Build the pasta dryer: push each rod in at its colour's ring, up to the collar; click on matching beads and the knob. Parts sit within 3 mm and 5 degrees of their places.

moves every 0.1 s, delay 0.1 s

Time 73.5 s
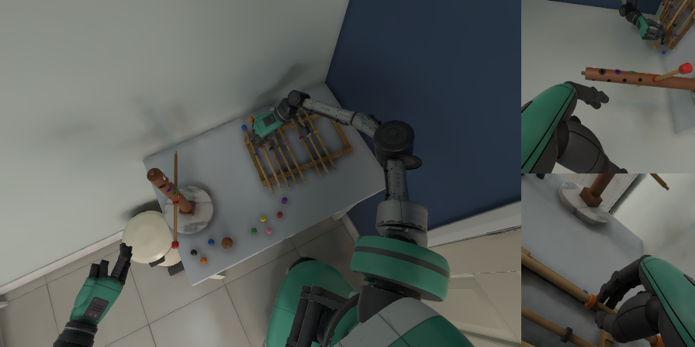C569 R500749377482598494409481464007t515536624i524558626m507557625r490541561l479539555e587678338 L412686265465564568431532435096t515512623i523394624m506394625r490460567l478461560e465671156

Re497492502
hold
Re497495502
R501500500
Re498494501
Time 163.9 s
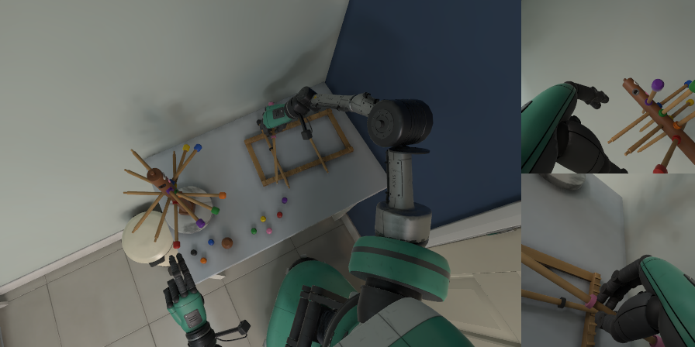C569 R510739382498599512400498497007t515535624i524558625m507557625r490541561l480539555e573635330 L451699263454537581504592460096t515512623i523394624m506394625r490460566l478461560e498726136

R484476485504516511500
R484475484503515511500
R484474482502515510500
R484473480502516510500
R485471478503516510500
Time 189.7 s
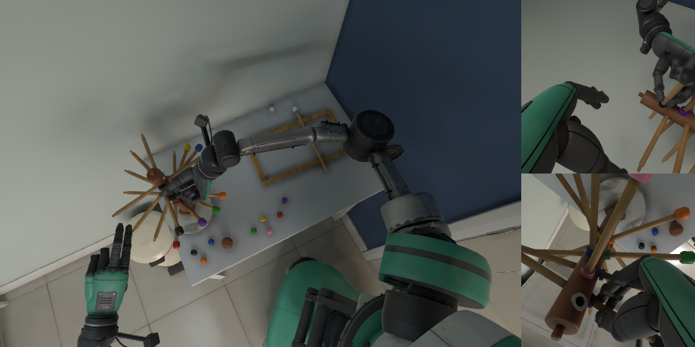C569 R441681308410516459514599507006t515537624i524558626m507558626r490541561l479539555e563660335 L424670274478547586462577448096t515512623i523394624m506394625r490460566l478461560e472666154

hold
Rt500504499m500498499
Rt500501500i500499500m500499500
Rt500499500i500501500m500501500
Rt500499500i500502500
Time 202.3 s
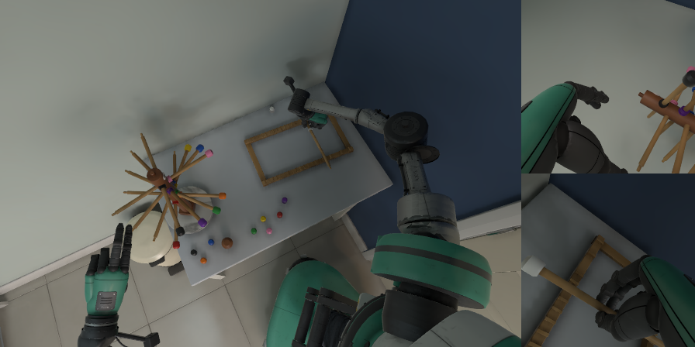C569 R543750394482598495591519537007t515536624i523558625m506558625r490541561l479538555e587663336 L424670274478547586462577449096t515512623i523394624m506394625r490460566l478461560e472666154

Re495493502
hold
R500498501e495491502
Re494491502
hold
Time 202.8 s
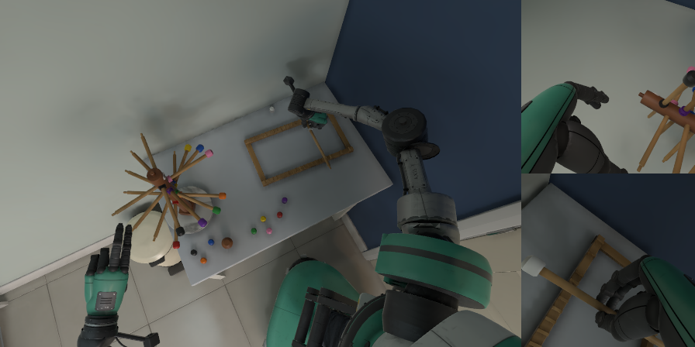C569 R543750394482598495591519537007t515536624i523558625m506558625r490541561l479538555e586660337 L424670274478547586462577448096t515512623i523394624m506394625r490460566l478461560e472666154

Re496493501
Re493492502
Re494490501
Re493491501
R500499500500500499500e492490500
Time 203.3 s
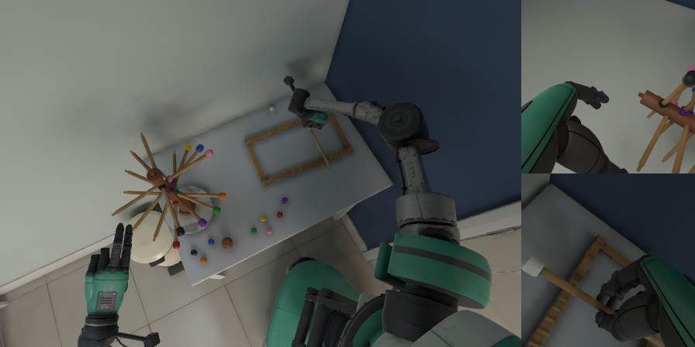C569 R543750394481598495591519537007t515536624i523558625m506558625r490541561l479538555e583655337 L424670274478547586462577448096t515512623i523394624m506394625r490460566l478461560e472666154

Re492492500
hold
R501500500
hold
hold
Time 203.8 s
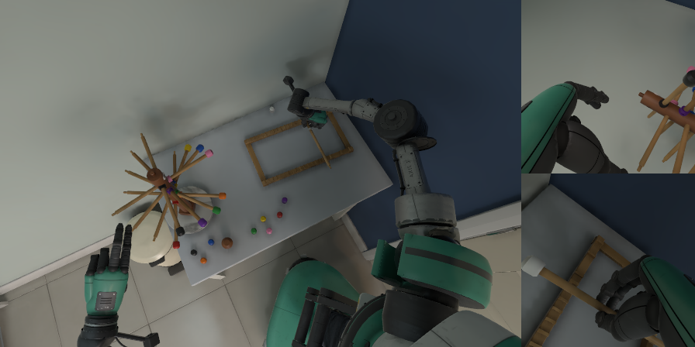C569 R543750394482598494591519537007t515536624i523558625m506558625r490541561l479538555e580652338 L424670274478547586462577448096t515512623i523394624m506394625r490460566l478461560e472665154

R499493495501507503500
R497487490501514507500e520501500
R496482487501518508500e524502499
R495481486501518508500e523502498
R491479485502518508500
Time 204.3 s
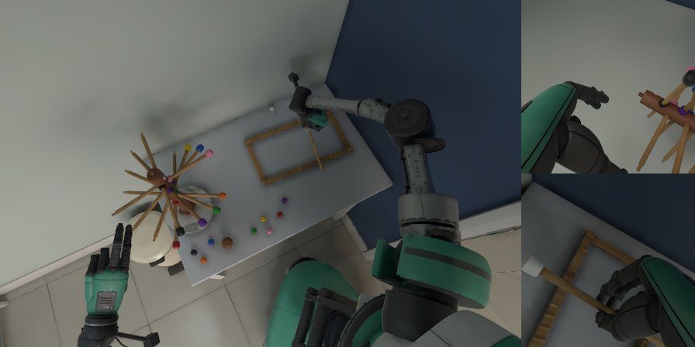C569 R542746391474597499594525522007t515536624i523558625m506558625r490541561l479538555e587652337 L424670274478547586462577448096t515512623i523394624m506394625r490460566l478461560e472666154

R489478483502518507500
R487475481502518506500
R485474479502518506500
R484473478502518506500
R482472477502518506500
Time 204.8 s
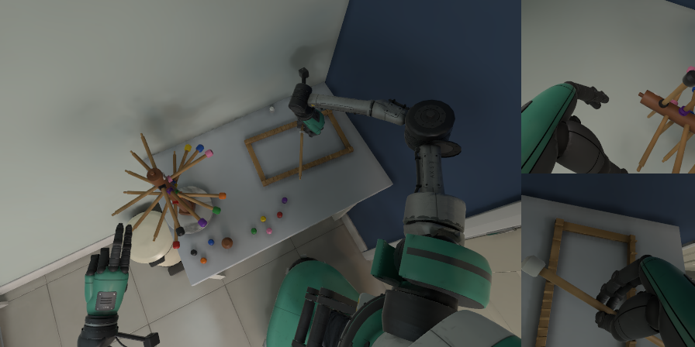C569 R535733382464592513592537491007t515536624i523558625m506558625r490541561l479538555e596652336 L424670274478547586462577449096t515512623i523394624m506394625r490460566l478461560e472666154

R480471475502518506500
R478469474502519506500
R477468472503519505500
R476467472503518505500
R475467471503518505500
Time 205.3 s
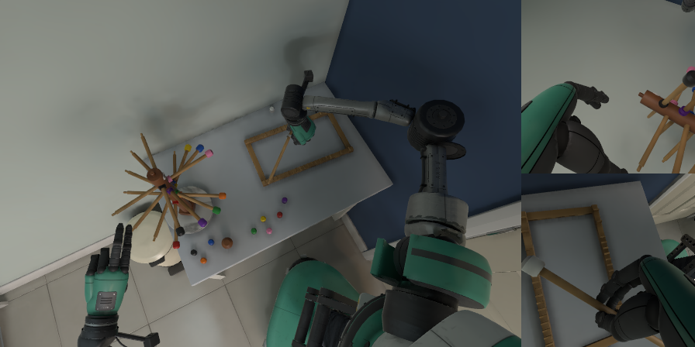C569 R524717370462587530580548463007t515536624i523558625m506558625r490541561l479538555e598651336 L424670274478547586462577448096t515512623i523394624m506394625r490460566l478461560e472666154

R475467470503518506500
R474466469503519506500
R473466468502519506500
R473466468502518506500
R473467469502518505500e478485501 Le500500500
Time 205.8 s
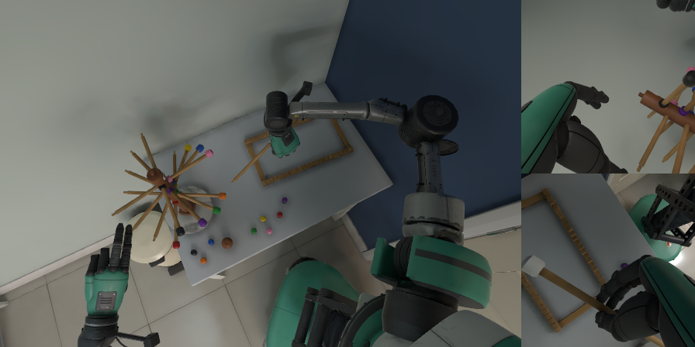C569 R511699354466582546558557442007t515536624i523558625m506558625r490541561l479538555e591647337 L424670274478547586462577448096t515512623i523394624m506394625r490460566l478461560e472666154

R474468469502519506500e476483500
R474468469502519506500e476483499
R476470469501518506500e476485498
R476472471501517506500e477486497
R476481478500512505500e477487496
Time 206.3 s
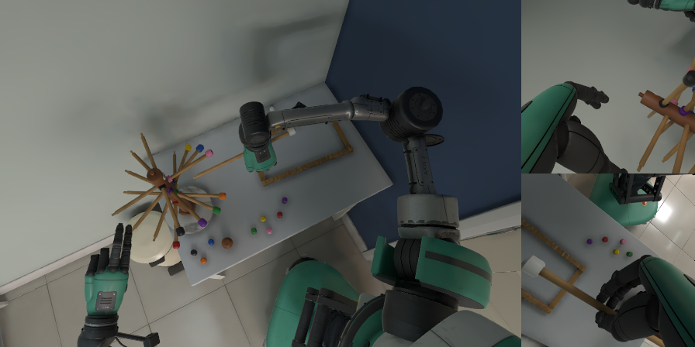C569 R497682338476577559530563429007t515536624i523558625m506558625r490541561l479538555e578639337 L424670274478547586462577448096t515512623i523394624m506394625r490460566l478461560e472665154

R477491485500507503500
R486496493
hold
R500500500
hold
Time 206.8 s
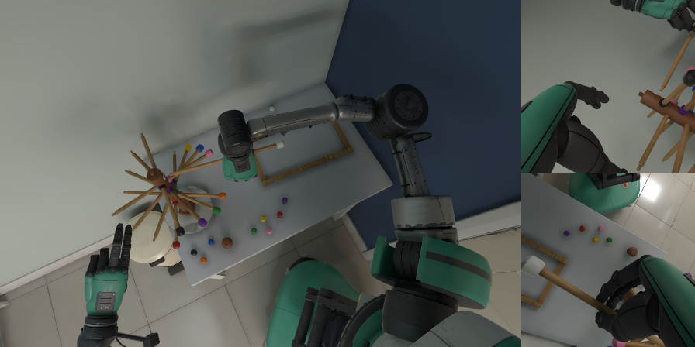C569 R489676331480576561518564426007t514536624i523558625m506558625r490541561l479538555e570635335 L424670274478547586462577448096t515512623i523394624m506394625r490460566l478461560e472665154

hold
R499498499500500501500
R497497498
R495497498
R492499497
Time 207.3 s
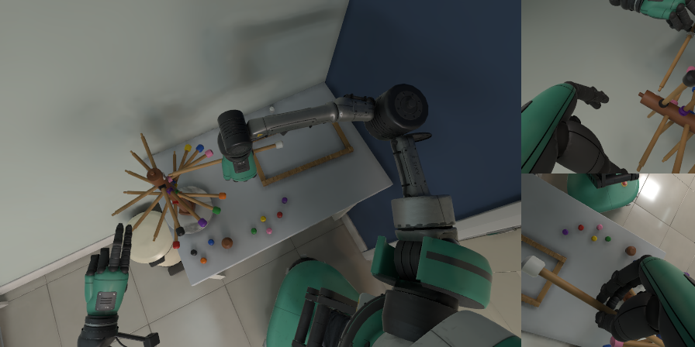C569 R488676330479576561518565426007t514536624i523558625m506558625r490541561l479538555e569635335 L424670274478547586462577448096t515512623i523394624m506394625r490460566l478461560e472665154

R490500497
R489500497
R489500497
R490500497
hold
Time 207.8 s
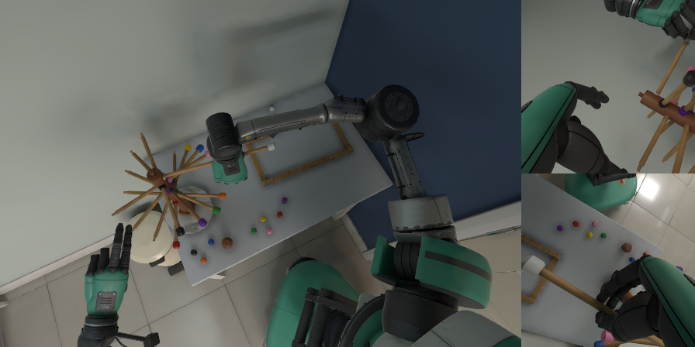C569 R482676329479576561518564426007t514536624i523558625m506558625r490541561l479538555e564634334 L424670274478547586462577448096t515512623i523394624m506394625r490460566l478461560e472665154

R499499499
hold
hold
R488500497
R475500493
R469501490
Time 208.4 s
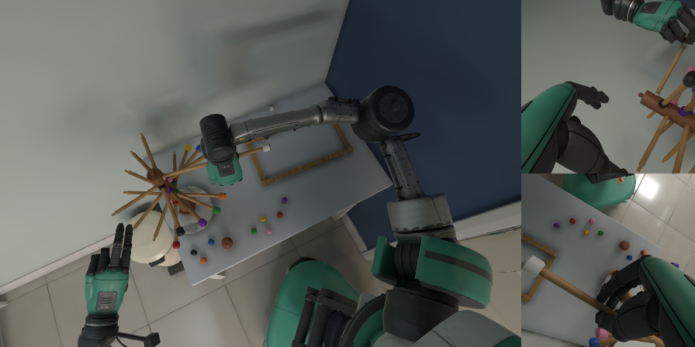C569 R478676328479576561518564426007t514536624i523558625m506558625r490541561l479538555e561633333 L424670274478547586462577448096t515512623i523394624m506394625r490460566l478461560e472665154

R469500490
R471500491
R472500492500500501500
R471499492
R471499491
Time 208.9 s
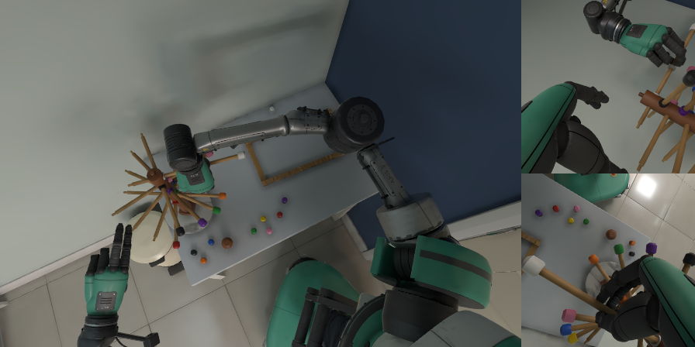C569 R462676323480576561517564425007t514536624i523558625m506558625r490541561l479538555e546631326 L424670274478547586462577448096t515512623i523394624m506394625r490460566l478461560e472665154

R471500490500500500500
R471500491
R475500493
R482500494
R491500497
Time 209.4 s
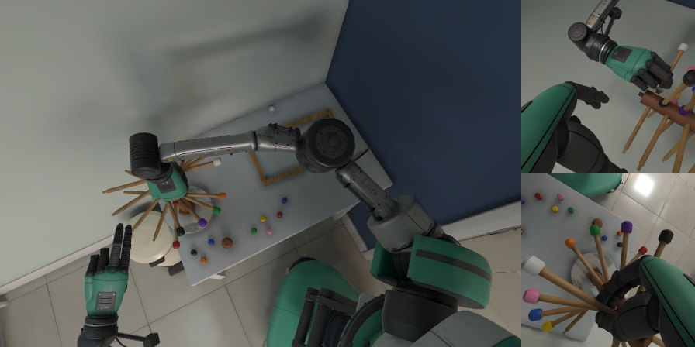C569 R448676319480577561517564425007t514536624i523558625m506558625r490541561l479538555e532632315 L424670274478547586462577448096t515512623i523394624m506394625r490460566l478461560e472665154

R497500499
hold
hold
hold
Rt500503499
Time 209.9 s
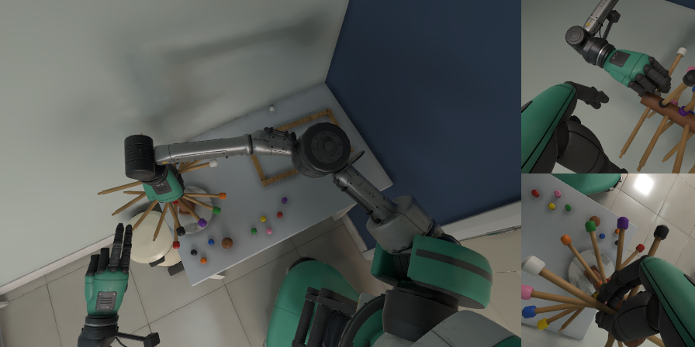C569 R446676319480576561517564425007t515536624i523558625m506558625r490541561l479538555e529632313 L424670274478547586462577448096t515512623i523394624m506394625r490460566l478461560e472665154

Rt500501500i500499500m500499500
Rt500499500i500501500m500501500
Rt500499500i500502500m500502500
Rt500498500i500502500m500502500
Rt500497500i500503500m500503500
Rt500497500r500500501l500500501
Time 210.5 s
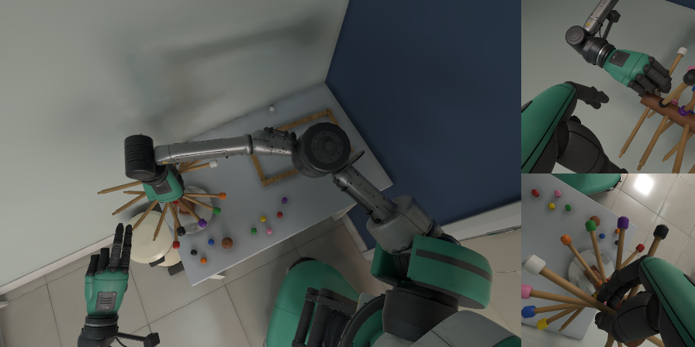C569 R446676319480576561517564426010t514534625i524559625m506560625r490541561l479538555e529632313 L424670274478547586462577448096t515512623i523394624m506394625r490460566l478461560e472665154

Ri500502500r500500502l500500503
Rt501499500r500499503
Rr500500502l500501503
Rr500500502l500501501
Rr500500502l500501501
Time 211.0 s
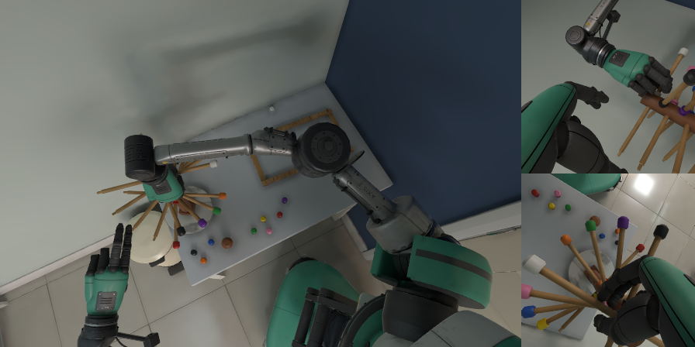C569 R446676319480576561517564425016t515532625i524562625m506562625r490540564l479538558e529632313 L424670274478547586462577448096t515512623i523394624m506394625r490460566l478461560e472665154

hold
R501498499 L500498498501499499500t500497501i500506501m500503500
R504492494 L499492488504492495500t500492501i500511501m500508500
R507484487500500501500 L498486477506484490500t500488501i500514501m500512500
R506475475501502504500e508485501 L498483471508480487500t500489500i501512500m500512500
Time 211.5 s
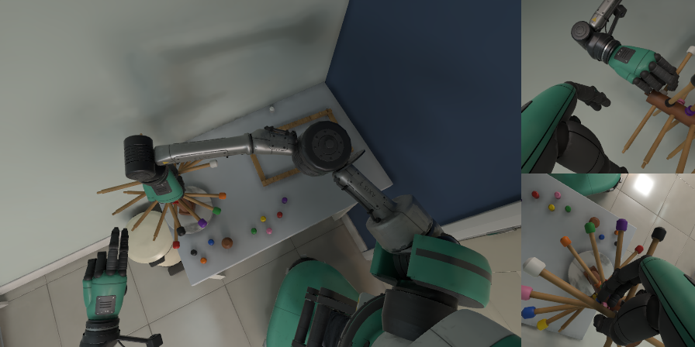C569 R447674317480576561517564425016t515532625i524562625m506562625r490540566l478539559e530631313 L423668271474545585470580448090t515506624i523404625m506400625r490460566l478461560e473667151

R503468465502503508500e506480498 L498483470509480486500t500489500i501511500m500512500
R500467460503504510500 L497485471508480487500t500488500i500511500m500512500
R499466458503505511500 L497486473508480487500t500486500i500512500m500512500
R498467457503505511500 L497490474508480487500t500488500i500512500m500512500
R497466456503505511500 L497490474508479487500t500490500i500511500m500512500
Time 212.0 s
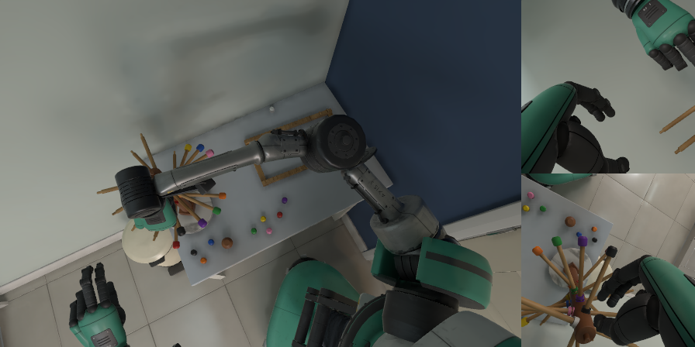C569 R447658298472570566502569428016t515532625i524562625m506562625r490540566l478539559e533622312 L421660256454542578510590457051t515487624i524423626m506419625r490460566l478461560e480676134

R497467456503505511500 L497491474508479487500t500491500i500506500m500510500
R497467456503504511500 L497492474508479486500t500492500i500503500m500505500e514524501
R497467456503504511500 L496494474508479486500t500497500m500503500e511519504
R497467456504505512500 L497495475508479487500t500501500i500502500e509518508
R497466457504505512500 L497497476508479487500t500495499i499504499m500504499r500500499l501499499e507517511
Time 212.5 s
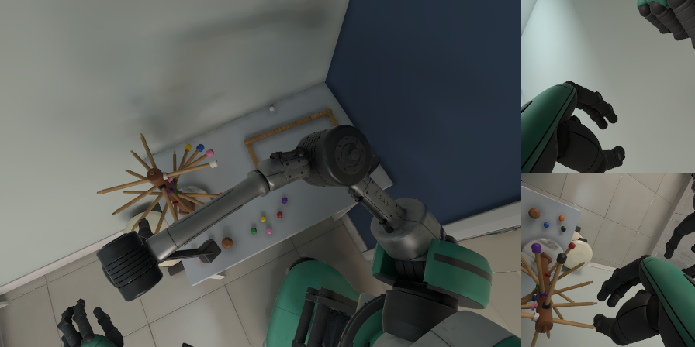C569 R445640275465560572482571432016t515532625i524562625m506562625r490540566l478539559e530613302 L418657241438546564545587480030t515476624i524431626m506431625r490460566l478461560e489689133

R498467457503504511500 L497498477508481488500t500498500i500500499m500501500l501500500
R497466457503504511500 L498498486505488492500i500499500
R497467456503504512500 L499499496
R497467456504505512500
R497467456504505512500
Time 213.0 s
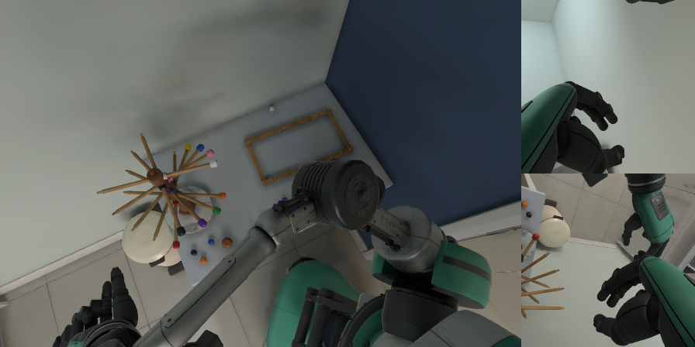C569 R444622252460547579462569439016t515532625i524562625m506562625r490540566l478539559e528603284 L417656233433550554560580499027t515474624i524432625m506432625r490460566l479461560e491695137

R497467456504504511500
R497469459503504511500
R499481475502502507500
R500493491
hold
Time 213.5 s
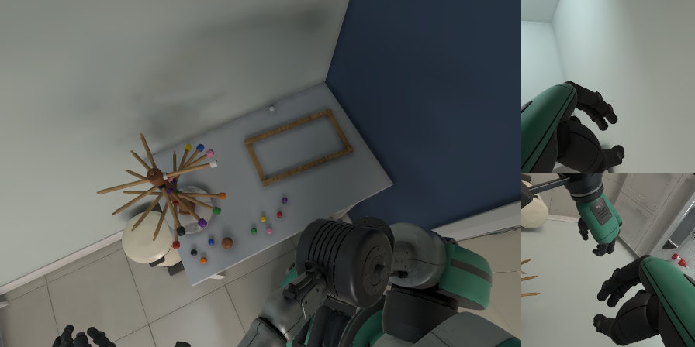C569 R442608233459537584447565446016t515532625i524562625m506562625r490540566l478539559e528599262 L417656232433550554559580499028t515474624i524432625m506432625r490460566l479461560e491695137

hold
hold
hold
hold
L500499499
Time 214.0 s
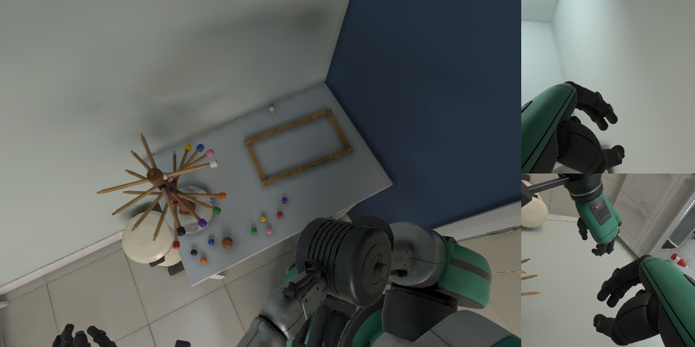C569 R442608234459537583447565445016t515532625i524562625m506562625r490540566l478539559e528599261 L417656233433550554559580499028t515474624i524432625m506432625r490460566l479461560e491695137

R499500500
hold
R500500500
hold
B500500498
B500500494
